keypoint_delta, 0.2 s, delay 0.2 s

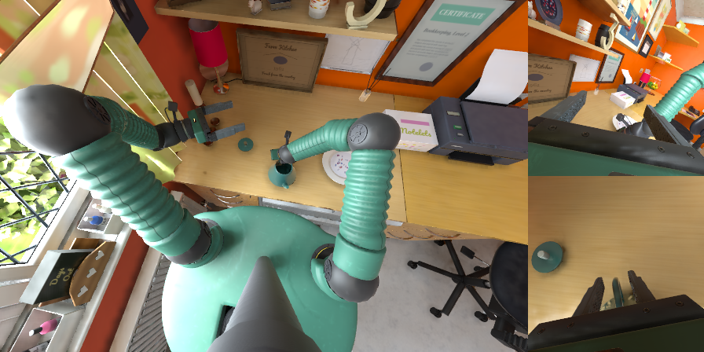R 80 805 436, -6 88 48, 99 0 13, 47. L -98 483 406, 91 8 41, 42 -15 -90, 110. Camera 870, 0 93 36, 100 0 0

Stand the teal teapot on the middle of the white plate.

R501507499499500499499500500 L500500500499500499499500499
